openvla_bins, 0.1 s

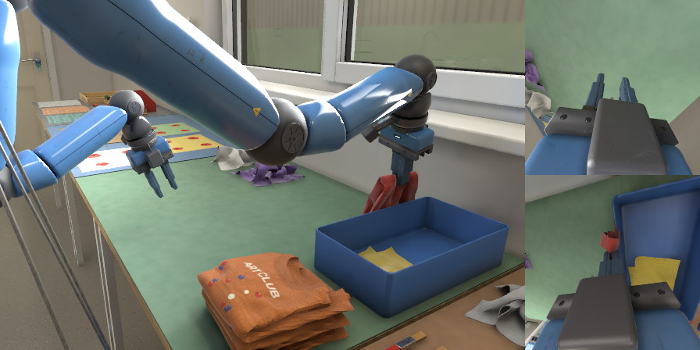R 290 5 876, 8 82 57, 55 44 -71, 3. L -243 32 1047, 29 83 47, -80 48 -37, 30. Base. Camera 1209, 0 -95 -32

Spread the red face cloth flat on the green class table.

133 134 122 128 127 130 14 128 128 128 128 128 128 83 128 128 128
